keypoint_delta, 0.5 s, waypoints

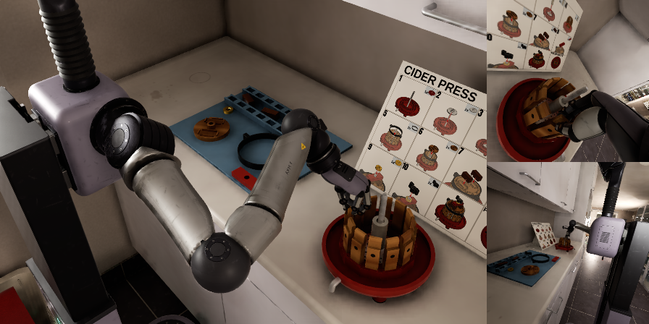R 163 726 744, 3 100 2, 88 -2 -47, 4, tips 12 29 104, 20 44 106, 5 47 105, -9 36 47. Base. Camera 868, -4 63 78, 100 7 0

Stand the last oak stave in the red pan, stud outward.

R502514505501500491493500496t502512496i498493498m500495498r500500501 B500500500
